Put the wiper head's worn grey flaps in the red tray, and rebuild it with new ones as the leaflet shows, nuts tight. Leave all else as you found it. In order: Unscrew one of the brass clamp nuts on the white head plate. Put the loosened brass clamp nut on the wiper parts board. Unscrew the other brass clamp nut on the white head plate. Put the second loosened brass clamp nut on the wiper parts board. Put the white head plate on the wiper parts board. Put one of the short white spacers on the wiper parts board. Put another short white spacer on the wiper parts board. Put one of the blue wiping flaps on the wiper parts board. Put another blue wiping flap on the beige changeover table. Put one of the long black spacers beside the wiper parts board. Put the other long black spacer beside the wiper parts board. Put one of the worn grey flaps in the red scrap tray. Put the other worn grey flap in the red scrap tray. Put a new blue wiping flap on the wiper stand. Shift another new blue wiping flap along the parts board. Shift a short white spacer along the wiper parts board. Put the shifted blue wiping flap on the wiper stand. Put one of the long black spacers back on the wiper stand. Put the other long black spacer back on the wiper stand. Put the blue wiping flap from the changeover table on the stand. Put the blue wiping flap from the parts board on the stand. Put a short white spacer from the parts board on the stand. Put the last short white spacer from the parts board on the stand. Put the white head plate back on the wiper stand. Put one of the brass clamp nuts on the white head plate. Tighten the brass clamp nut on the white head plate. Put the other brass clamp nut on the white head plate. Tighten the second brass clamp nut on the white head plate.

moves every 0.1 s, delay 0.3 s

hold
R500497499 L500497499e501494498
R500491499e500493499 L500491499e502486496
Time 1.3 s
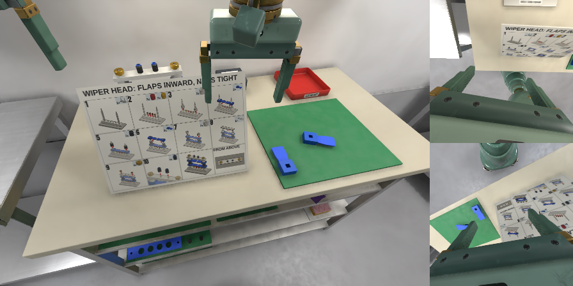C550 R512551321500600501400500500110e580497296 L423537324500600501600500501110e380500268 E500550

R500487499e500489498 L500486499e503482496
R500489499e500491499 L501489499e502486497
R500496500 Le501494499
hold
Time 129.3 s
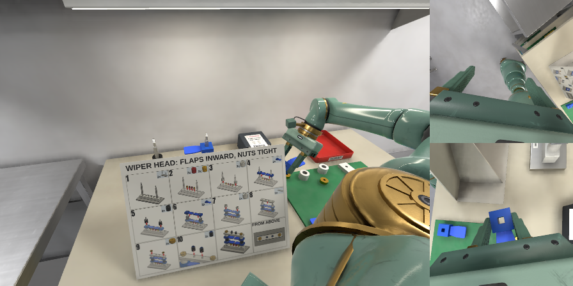C535 R561612369455587477454500589043e604545317 L378542234500600501566500575110e393503165 E451535

R520511484500499500500
R510505492500499500500e503502493
R503502498e501503497
R500500500
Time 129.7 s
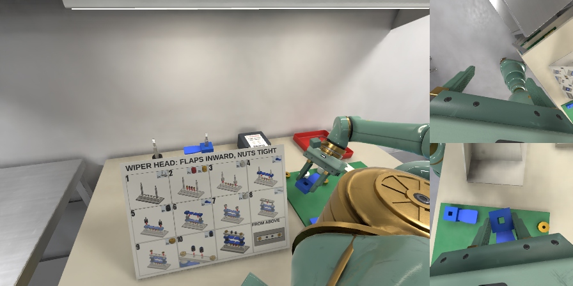C535 R576621358456587476451500587043e610545307 L378542234500600501566500575110e393503165 E451535

hold
hold
R500509500
R500519500
R500525501
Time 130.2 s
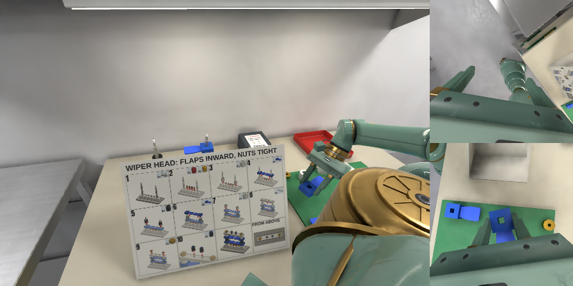C535 R578622357457587475450500587043e611545305 L378542234500600501566500575110e393503165 E451535

R500525501
R500521500
R501515500e497508504
R501507500e499506501
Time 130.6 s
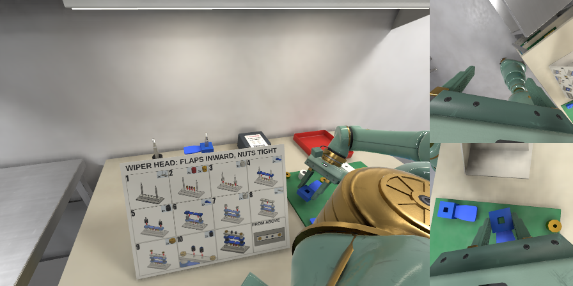C535 R578630357456586475450500587043e609548308 L378542234500600501566500575110e393503165 E451535

hold
hold
hold
R500501500500500500521
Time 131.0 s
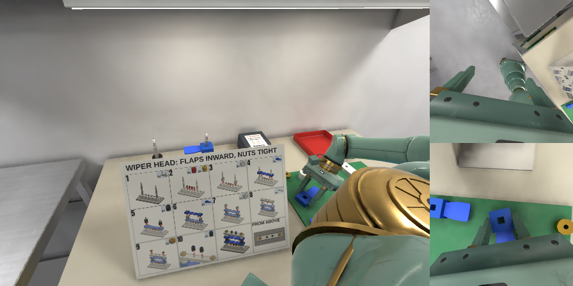C535 R578636357457587475450500587043e608550310 L379542234500600501566500575110e394503165 E451535

hold
hold
hold
hold
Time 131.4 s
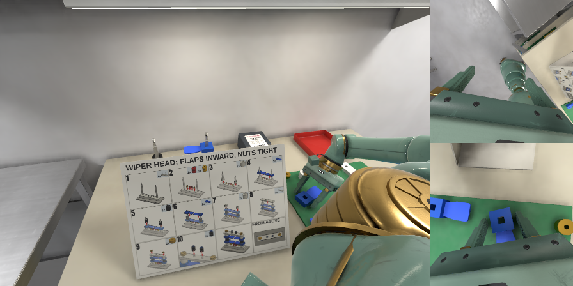C535 R578636357457587475450500587064e608550310 L379542234500600501566500575110e393502165 E451535

hold
hold
R499489500
R497478503
R490473514500501500500
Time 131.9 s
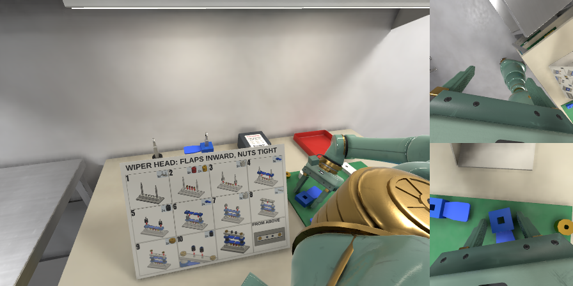C535 R578636357457587475450500587064e608550310 L379542234500600501566500575110e394502165 E451535

R482472527500503500500
R473471537500504500500
R466470542500504500500e481497529
R461469540500504500500e479498529
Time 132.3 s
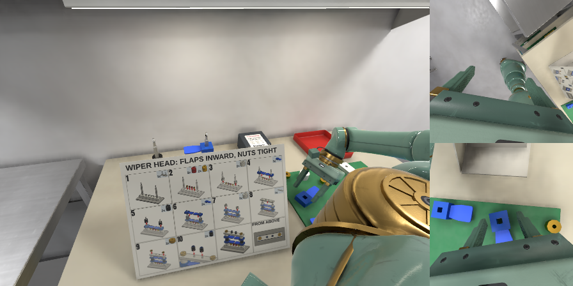C535 R575627362456587476452500588064e607547312 L379542234500600501566500575110e393502165 E451535

R459469537500505500500e477498529
R456470533500505500500
R453471530500505501500
R450471526500506500500
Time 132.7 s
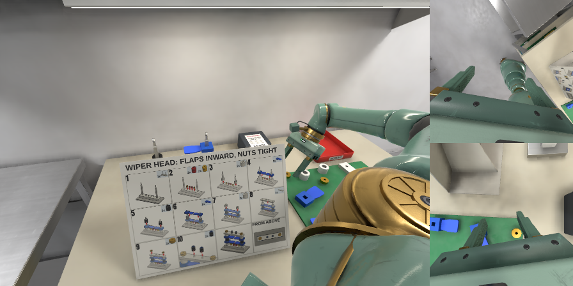C535 R562616377455587478457500590064e601546322 L379542234500600501566500575110e394502164 E451535

R448471521500506500500
R446472515501505500500
R444473510501505500500
R443474504500505500500
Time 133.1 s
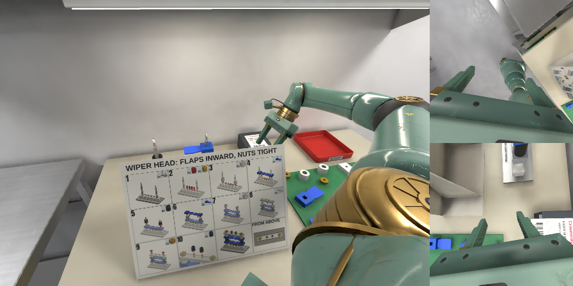C535 R542603391454587481464501593064e590543333 L378542234500600501566500575110e393503165 E451535

R443476500500505501500
R444478496501505501500
R448482492501505500500
R460488492500504500500e484493508
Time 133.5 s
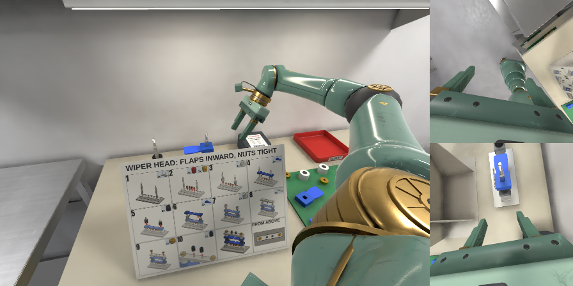C535 R515590396453587486472501596064e576540342 L378542234500600501566500575110e393503165 E451535

R473495494e489494504
R487498496500501501500
hold
hold
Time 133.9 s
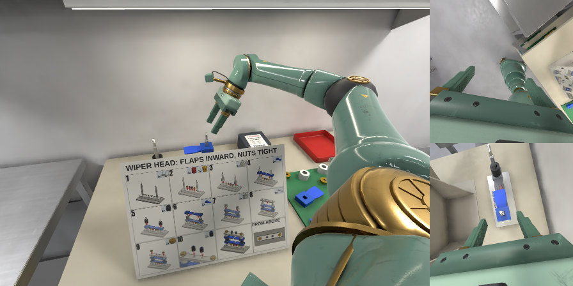C535 R496584394452587489478500598064e570538346 L379542234500600501566500575110e394503165 E451535

R501500500
hold
hold
R501513500
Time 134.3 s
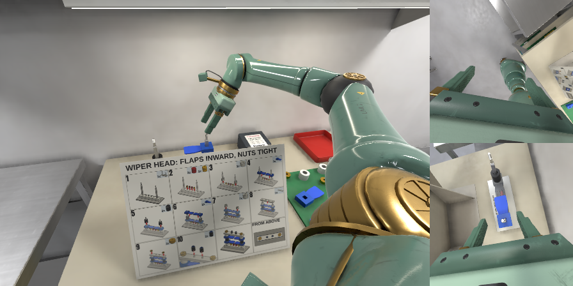C535 R492583393451587489479500598064e569537346 L379542234500600501566500575110e394502165 E451535

R501527500
R500538500
R500542500
R501536500
R501524500
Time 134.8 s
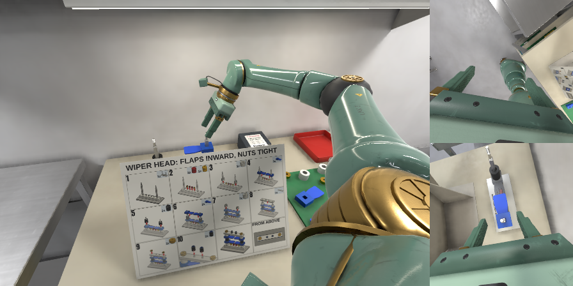C535 R493589393451587489479500598064e568538346 L379542234500600501566500575110e393503165 E451535

R501512499
hold
hold
R500499500500500500460
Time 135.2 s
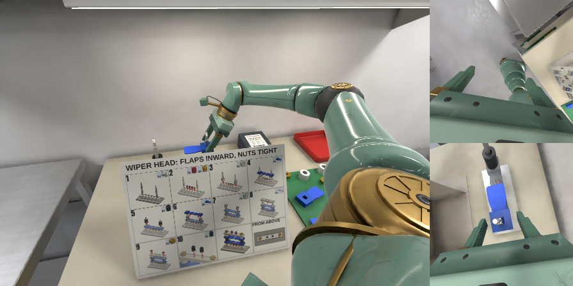C535 R493605393451587489479500598064e567543347 L379542234500600501566500575110e394503165 E451535

R500499500500500500460
R500499500500500500460
R500499500500500500490
R500499500500500500490
